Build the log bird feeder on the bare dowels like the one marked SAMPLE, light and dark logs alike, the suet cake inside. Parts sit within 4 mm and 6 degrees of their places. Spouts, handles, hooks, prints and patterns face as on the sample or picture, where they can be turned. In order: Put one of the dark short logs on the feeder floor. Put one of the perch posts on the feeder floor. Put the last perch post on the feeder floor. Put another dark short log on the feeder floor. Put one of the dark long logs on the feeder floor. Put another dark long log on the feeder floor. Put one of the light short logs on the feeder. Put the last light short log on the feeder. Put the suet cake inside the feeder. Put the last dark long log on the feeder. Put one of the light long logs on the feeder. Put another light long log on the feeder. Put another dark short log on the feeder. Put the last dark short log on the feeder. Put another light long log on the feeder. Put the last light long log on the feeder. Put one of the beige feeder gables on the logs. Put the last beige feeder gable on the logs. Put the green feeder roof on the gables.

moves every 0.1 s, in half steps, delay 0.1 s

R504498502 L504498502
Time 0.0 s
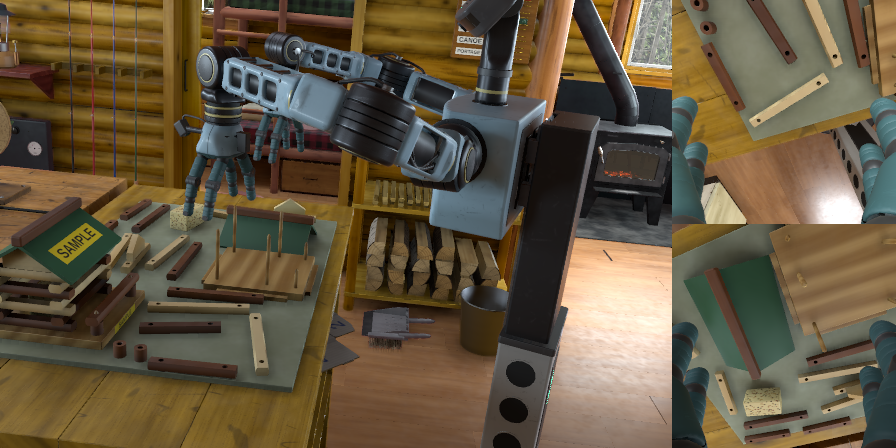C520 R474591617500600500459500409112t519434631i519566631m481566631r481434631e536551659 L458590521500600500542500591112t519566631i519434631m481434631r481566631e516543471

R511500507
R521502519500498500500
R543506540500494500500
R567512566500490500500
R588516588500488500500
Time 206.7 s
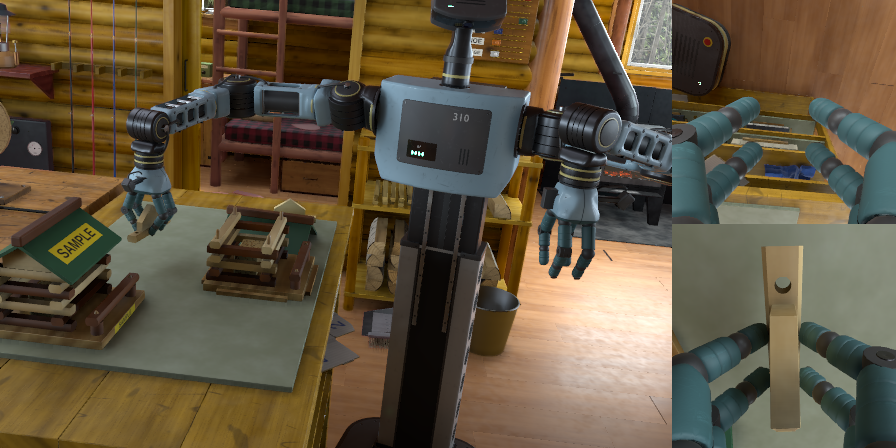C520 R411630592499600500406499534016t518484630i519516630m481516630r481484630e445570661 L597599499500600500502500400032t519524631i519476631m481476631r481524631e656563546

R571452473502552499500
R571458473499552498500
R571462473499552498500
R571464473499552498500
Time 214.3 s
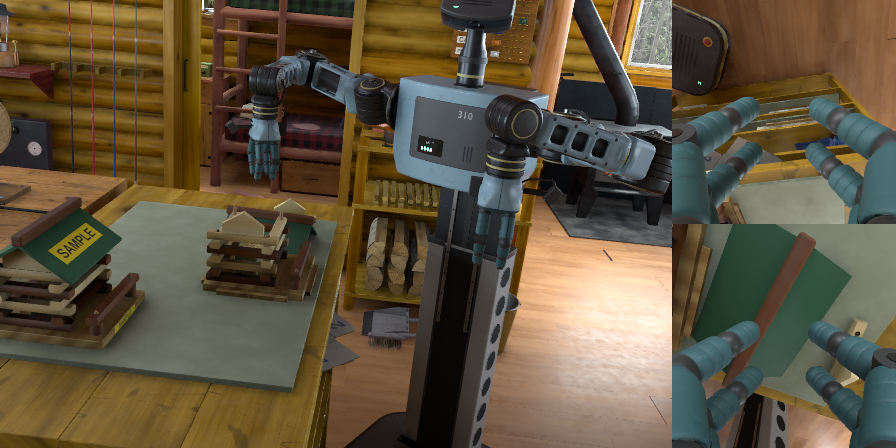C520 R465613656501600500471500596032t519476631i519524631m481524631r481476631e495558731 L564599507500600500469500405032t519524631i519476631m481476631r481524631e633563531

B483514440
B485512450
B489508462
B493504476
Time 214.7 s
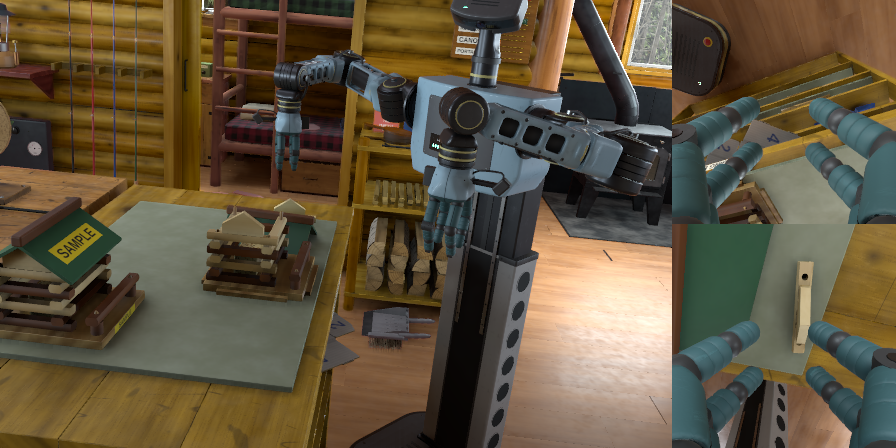C520 R477612679500600500488500599032t519476631i519524631m481524631r481476631e516558746 L550599515500600500454500411032t519524631i519476631m481476631r481524631e622563527

hold
hold
hold
hold
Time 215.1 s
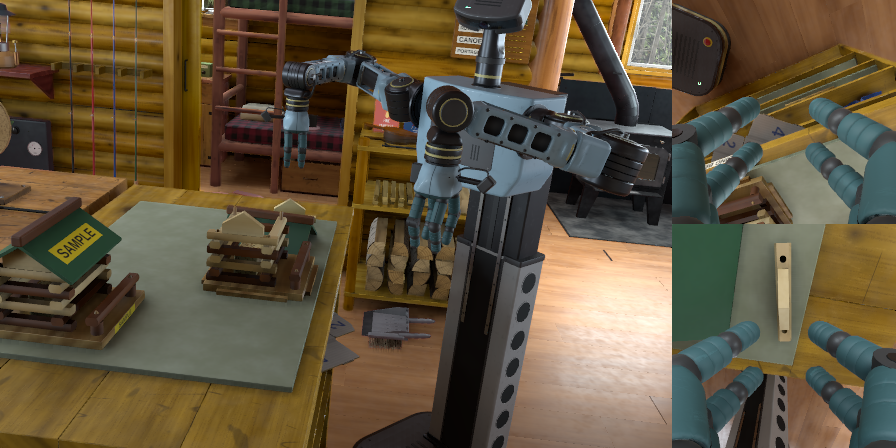C520 R479613682500600500490500600032t519476631i519524631m481524631r481476631e518558748 L547599517500600500451500413032t519524631i519476631m481476631r481524631e621563527

hold
R504500502
R503512500
R500530500
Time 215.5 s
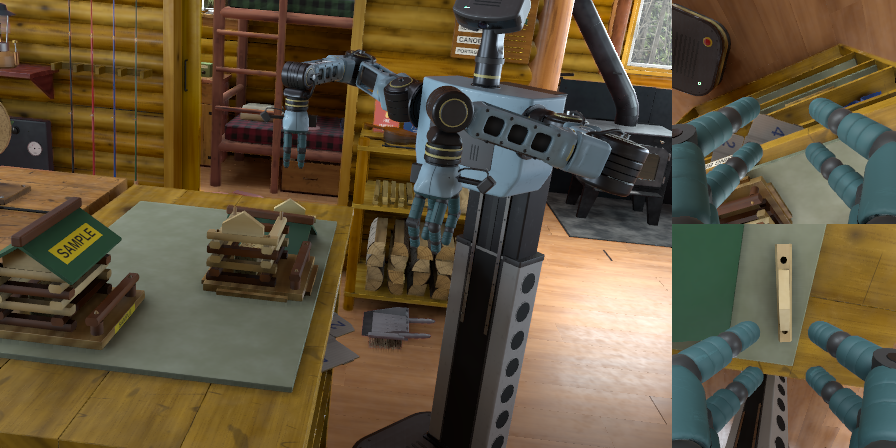C520 R479613682500600500490500600032t519476631i519524631m481524631r481476631e519558748 L547599517500600500451500413032t519524631i519476631m481476631r481524631e621563527

R500558500
R500578503500498500500
R503578503
R503564503
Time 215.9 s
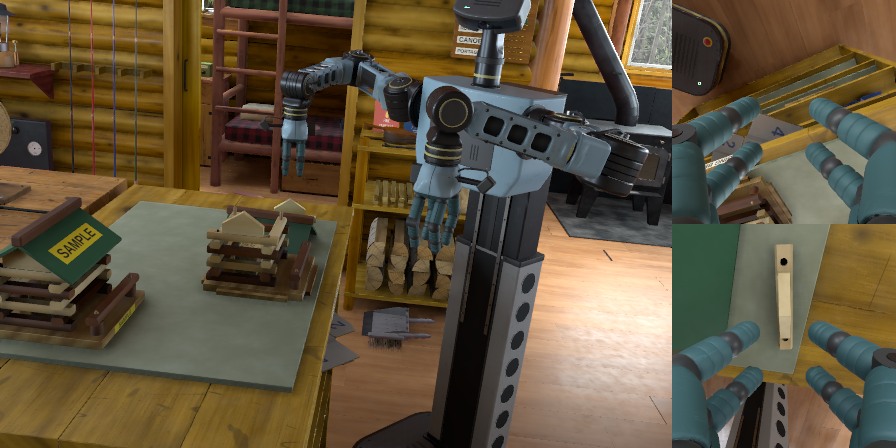C520 R479622682501600500490500600032t519476631i519524631m481524631r481476631e517557747 L547599517500600500451500413032t519524631i519476631m481476631r481524631e621563527

R501540502
R501520502500500503500
hold
R503500500
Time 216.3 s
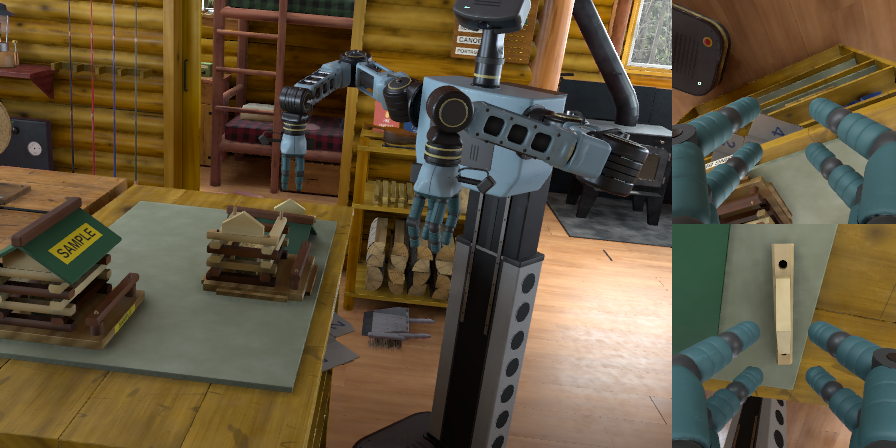C520 R479628683500600500490500599032t519476631i519524631m481524631r481476631e517557747 L547599517500600500451500413032t519524631i519476631m481476631r481524631e621563527

hold
hold
R500512500
R500532500
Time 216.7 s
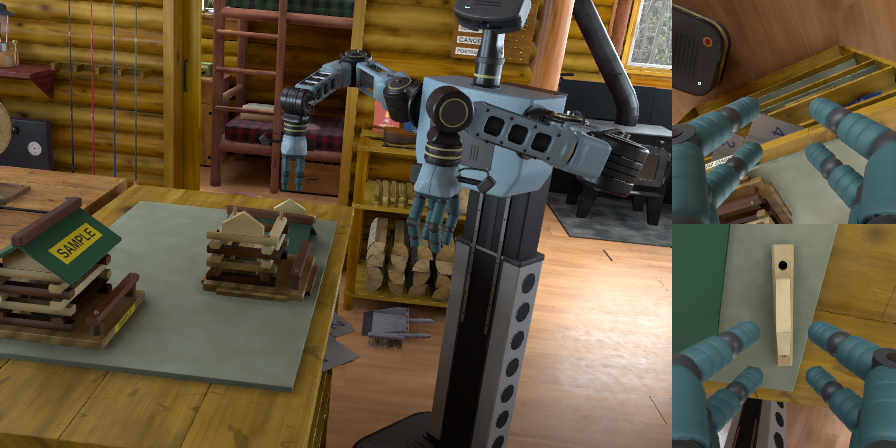C520 R479628682500600500490500599032t519476631i519524631m481524631r481476631e517557747 L547599517500600500451500413032t519524631i519476631m481476631r481524631e621563527

R499566498
R499592498
R500604500
R501598502
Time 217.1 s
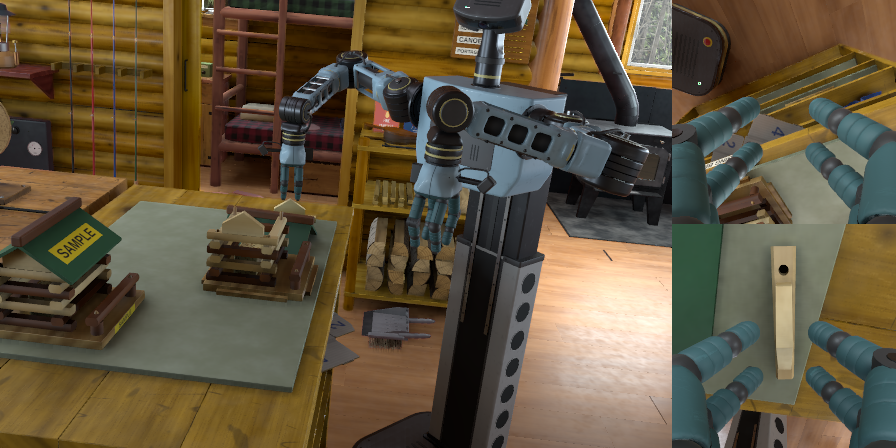C520 R478641682500600500490500599032t519476631i519524631m481524631r481476631e513559745 L547599517500600500451500413032t519524631i519476631m481476631r481524631e621563527

R503576500
R504552502
R504528502
hold
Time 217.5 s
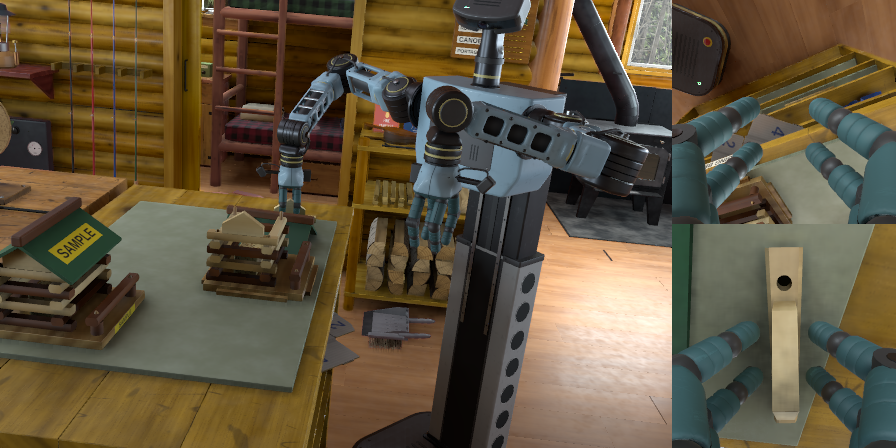C520 R478651682500600500490500599032t519476631i519524631m481524631r481476631e509562743 L547599517500600500451500413032t519524631i519476631m481476631r481524631e621563527

R501504502
Rt500499500
Rr500499500
Rt499499500
